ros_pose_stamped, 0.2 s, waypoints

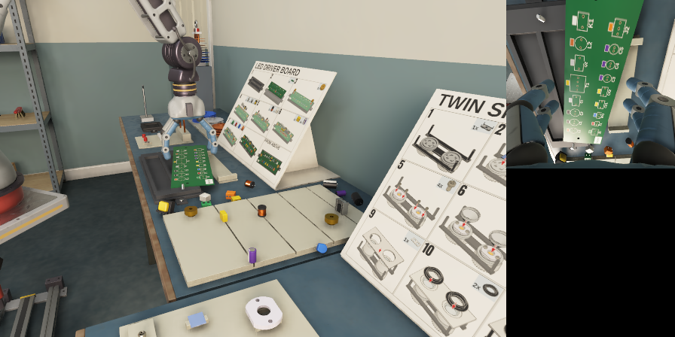R 705 -231 52, 0 0 -100, 66 -76 1, 107, tips 18 -61 147, 18 61 146, -18 61 146, -18 -61 146. Base. Camera -45 -692 339, 87 32 -37, 35 -94 0
pose: {position: {x: 0.7055, y: -0.2312, z: 0.0520}, orientation: {x: 0.937, y: 0.350, z: 0.001, w: 0.003}}
gripper: {position: 0.1068}
thumb: {thumb_x: 0.0184, thumb_y: -0.0615, thumb_z: 0.1467}
index: {index_x: 0.0184, index_y: 0.0613, index_z: 0.1464}
middle: {middle_x: -0.0184, middle_y: 0.0613, middle_z: 0.1464}
ring: {ring_x: -0.0184, ring_y: -0.0612, ring_z: 0.1465}
base: {forward: 0.0000, left: 0.0000, turn_left: 0.000}

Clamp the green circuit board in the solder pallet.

pose: {position: {x: 0.7110, y: -0.2323, z: 0.0520}, orientation: {x: 0.961, y: 0.275, z: 0.001, w: 0.003}}
gripper: {position: 0.1064}
thumb: {thumb_x: 0.0184, thumb_y: -0.0611, thumb_z: 0.1459}
index: {index_x: 0.0184, index_y: 0.0608, index_z: 0.1466}
middle: {middle_x: -0.0184, middle_y: 0.0608, middle_z: 0.1466}
ring: {ring_x: -0.0184, ring_y: -0.0611, ring_z: 0.1466}
base: {forward: -0.0002, left: -0.0002, turn_left: 0.000}
